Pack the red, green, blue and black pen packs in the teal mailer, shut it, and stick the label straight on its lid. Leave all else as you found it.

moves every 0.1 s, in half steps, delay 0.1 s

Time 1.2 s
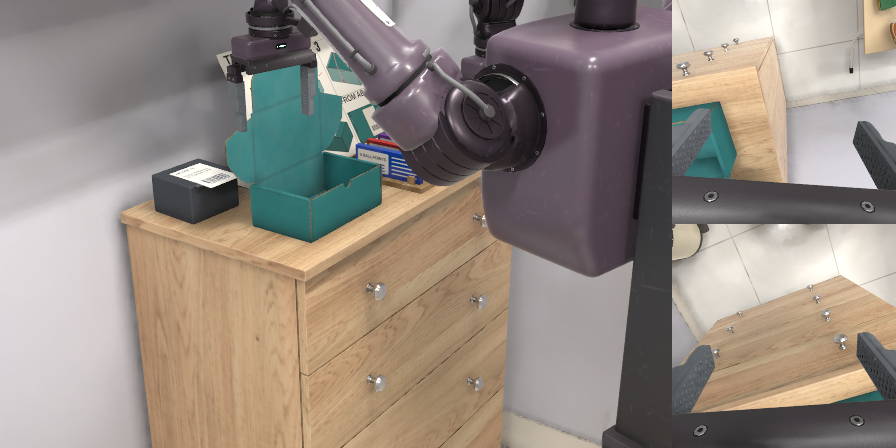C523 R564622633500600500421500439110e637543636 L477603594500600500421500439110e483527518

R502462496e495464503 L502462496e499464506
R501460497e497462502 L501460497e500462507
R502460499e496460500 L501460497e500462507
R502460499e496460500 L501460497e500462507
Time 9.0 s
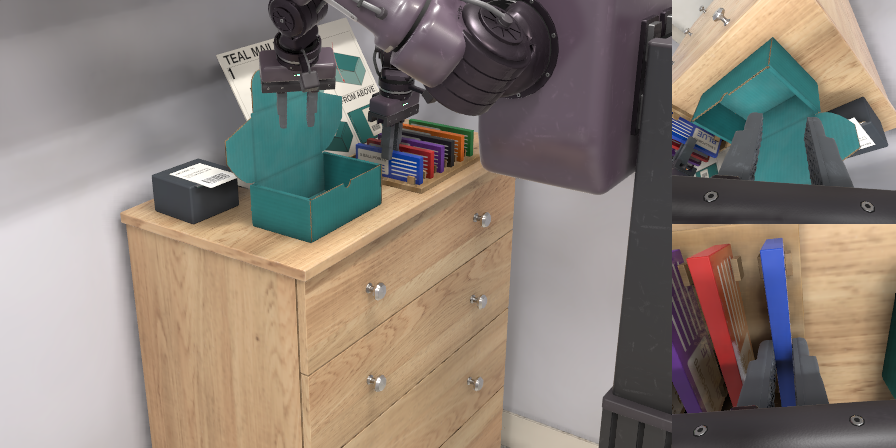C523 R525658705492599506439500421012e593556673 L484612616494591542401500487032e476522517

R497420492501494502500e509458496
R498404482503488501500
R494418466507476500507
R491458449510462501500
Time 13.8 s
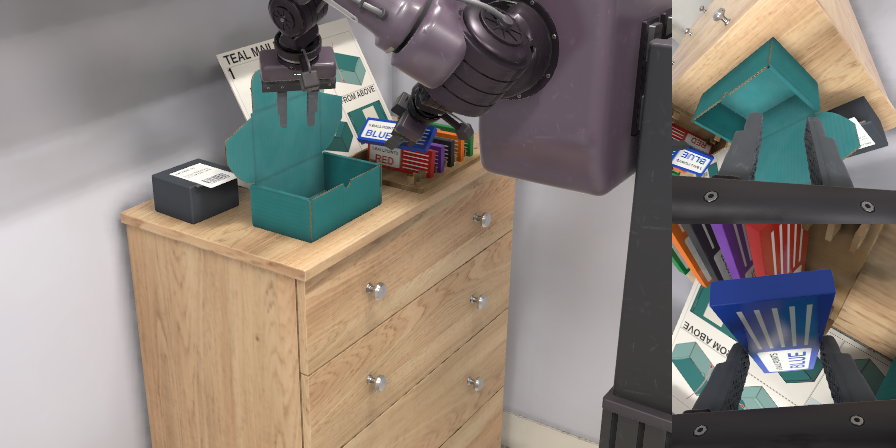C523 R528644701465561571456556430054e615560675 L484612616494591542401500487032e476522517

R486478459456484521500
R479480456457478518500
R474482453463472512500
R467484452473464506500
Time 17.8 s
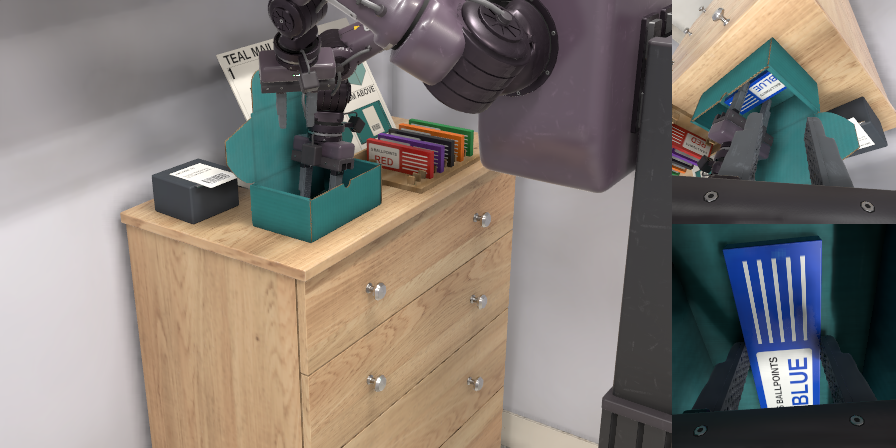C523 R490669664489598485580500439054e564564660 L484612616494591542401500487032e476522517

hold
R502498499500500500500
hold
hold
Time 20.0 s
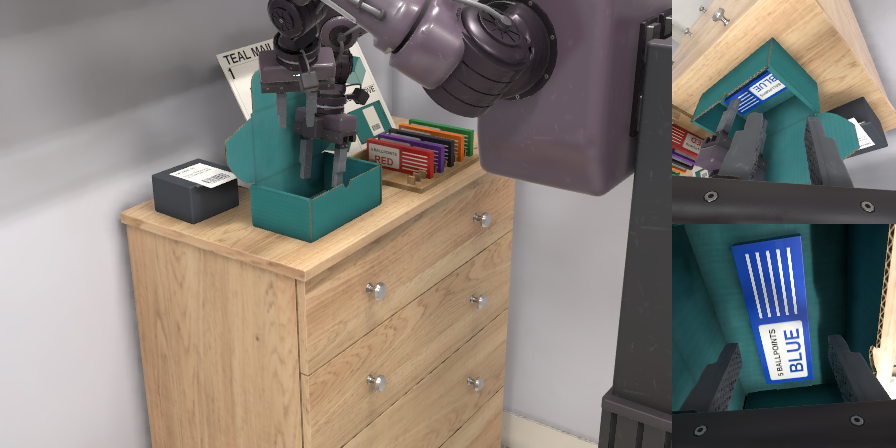C523 R492653665490599489575500434066e568554663 L484612616494591542401500487032e476522517

R510460501504508495500
R504488500
hold
hold
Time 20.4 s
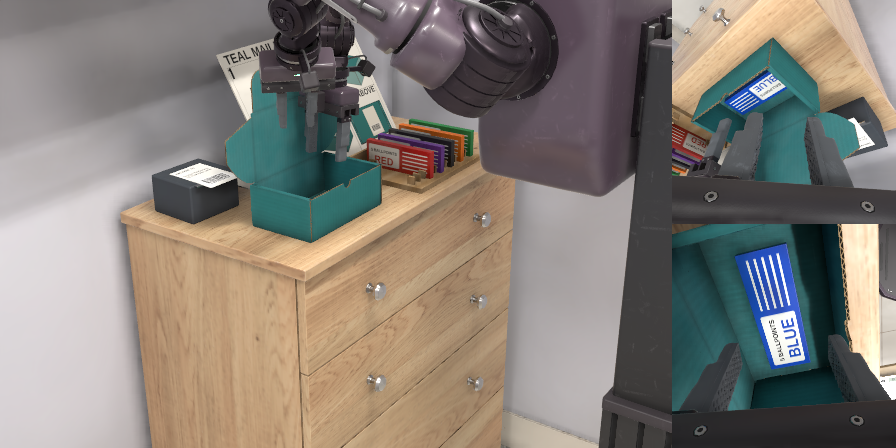C523 R494643666493600493571500429066e570549663 L484612616494591542401500487032e476522517

hold
hold
R505500497
hold
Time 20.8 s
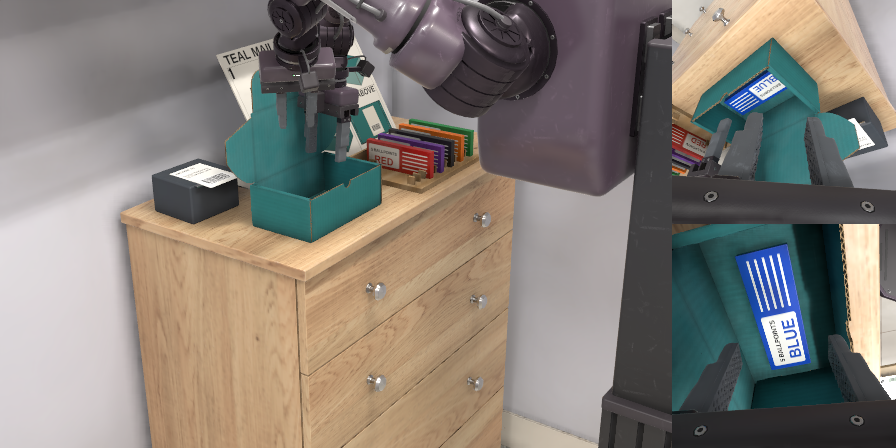C523 R494643666493600493571500429066e570549663 L484612616494591542401500487032e476522517

hold
R504498502500504500466
R514496515500516500500
R526494529500530500500e522498512
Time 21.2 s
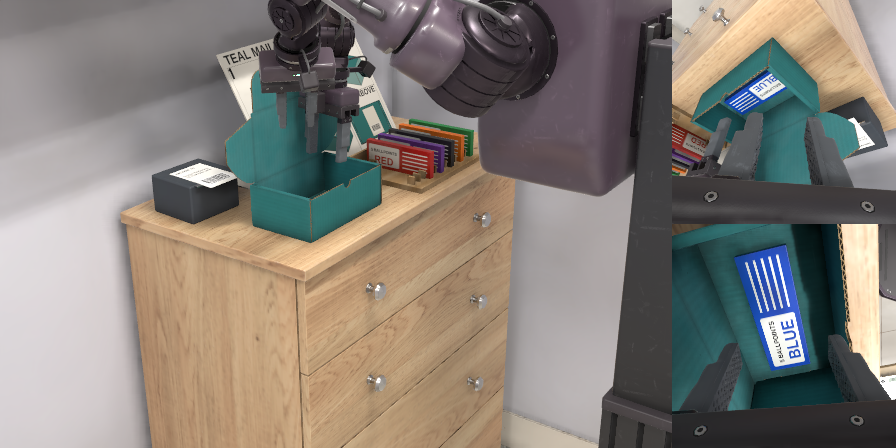C523 R494643666493600493570500429066e570549663 L483612616494591542401500487032e476522517

R536494541501542502500
R542492549501548502500
R544492550500552500500
R543490551500552500500
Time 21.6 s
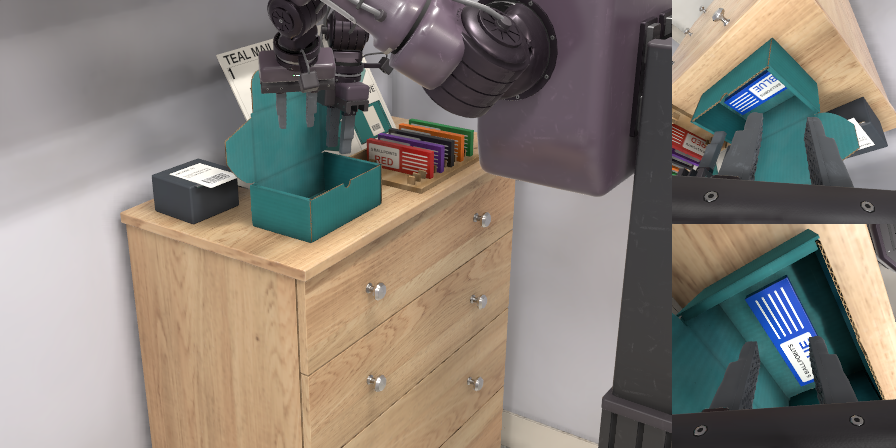C523 R501642675491599496546500411032e578549668 L484612616494591542401500487032e476522517

R541492552500552500500
R543492551500552500500
R543490551500552500500e530502509
R543492551500552500500e526500507
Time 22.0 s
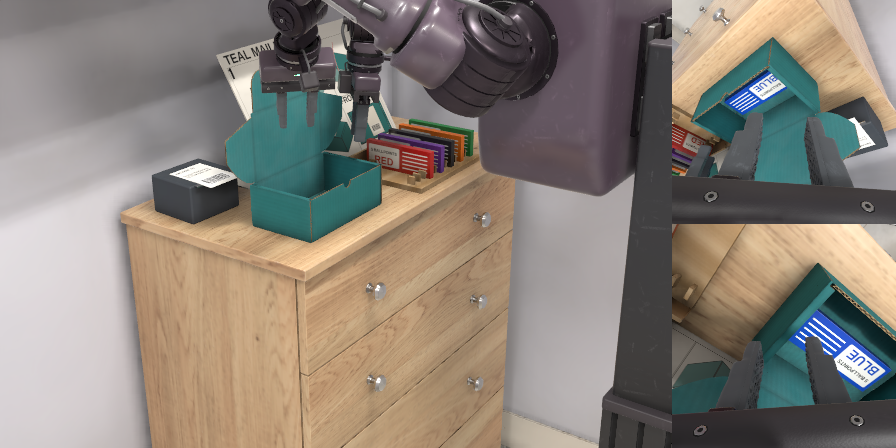C523 R510641687490599499507500400032e588551671 L484612616494591542401500487032e476522517

R545496554501554502500
R549502557500552500500
R555516562500550500500
R557530566500548500500
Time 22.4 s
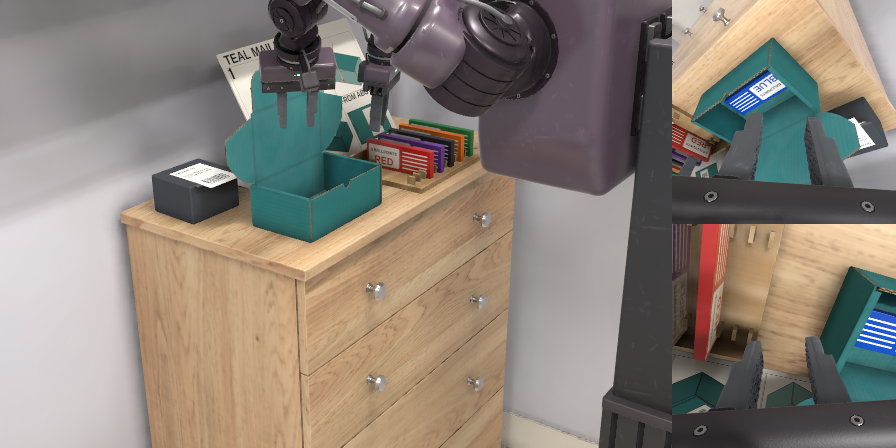C523 R522641701490599504462500407032e597553674 L484612616494591542401500487032e476522517

R550532556500538500500
R537526543500526500500
R520514520502514499500
R507502503502504499500
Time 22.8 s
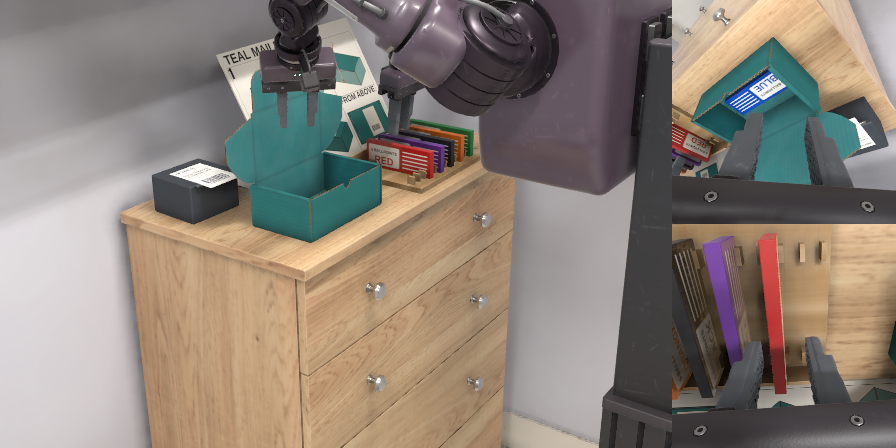C523 R531647712491599506441499419032e600557674 L484612616494591542401500487032e476522517

R501498494
hold
hold
hold
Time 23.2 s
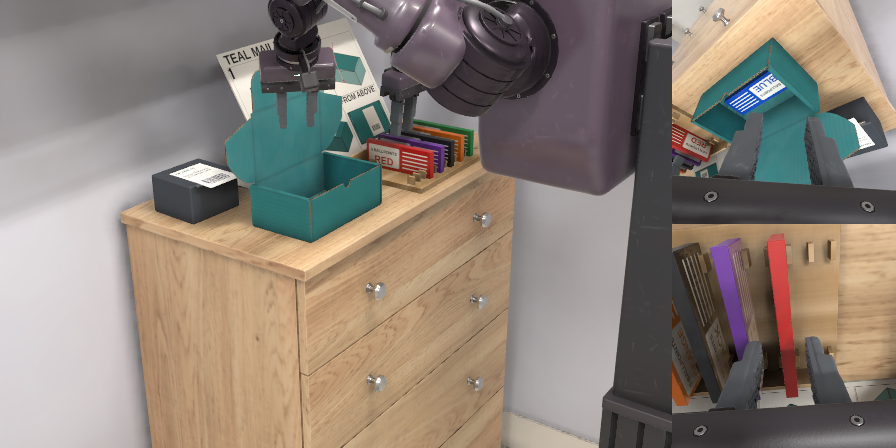C523 R531648713492599506439500420032e600557674 L484612616494591542401500487032e476522517

R501498497
hold
hold
R498520494
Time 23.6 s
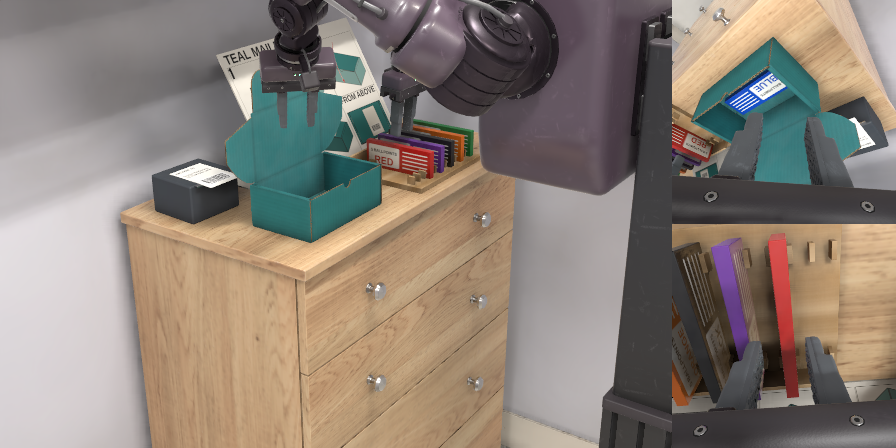C523 R531648713492599506439500420032e600557674 L484612616494591542401500487032e476522517

R498544494e476516496
R498548494
R497534495
R500518496
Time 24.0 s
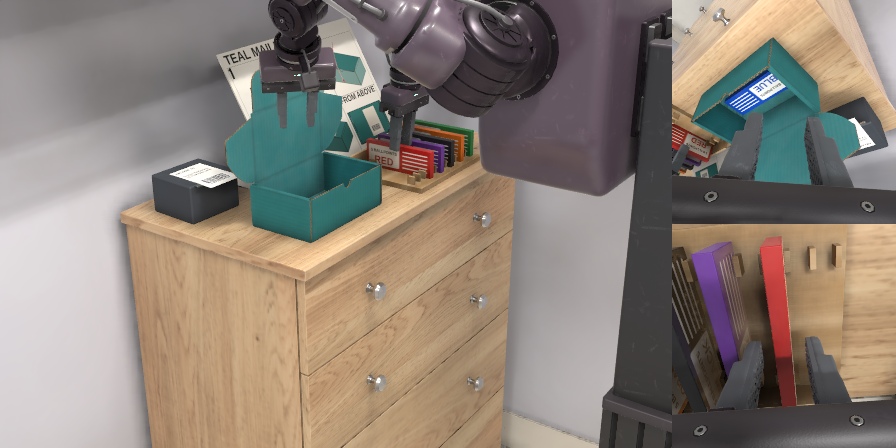C523 R531657713492599506440500420032e598559674 L484612616494591542401500487032e476522517

hold
hold
hold
hold
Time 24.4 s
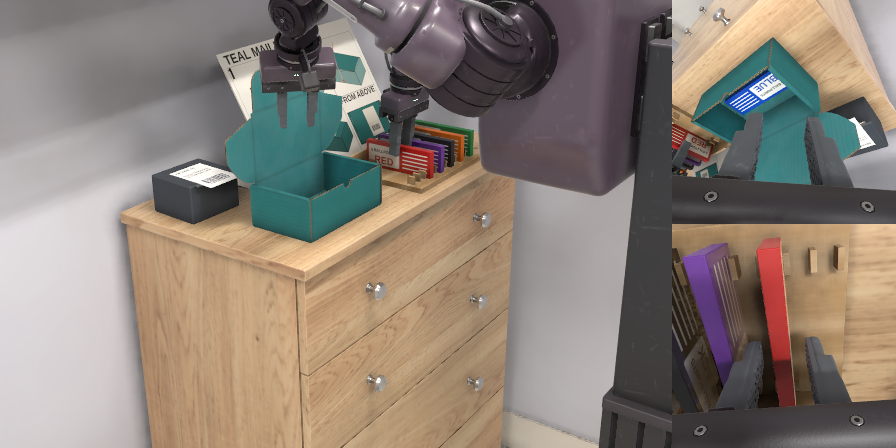C523 R531658713492599506440500420032e598561674 L484612616494591542401500487032e476522517

hold
R501498497500500500477
hold
hold
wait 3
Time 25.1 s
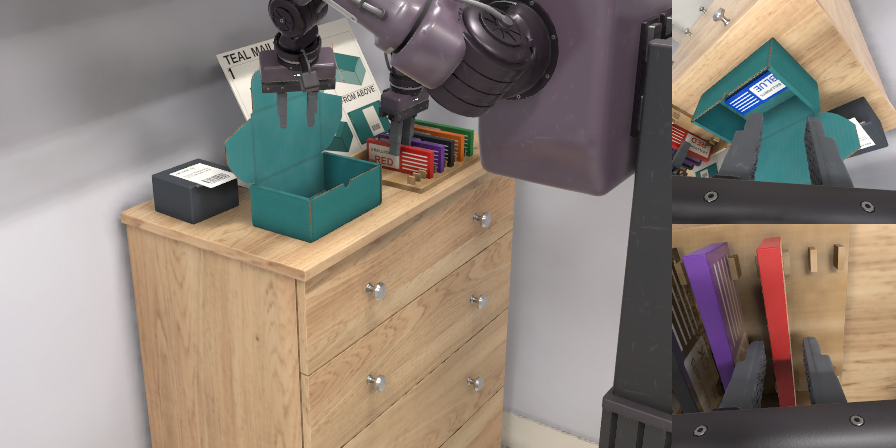C523 R531658713492599506440500420021e597561674 L484612616494591542401500487032e476522517

hold
hold
R501480497
R501448497
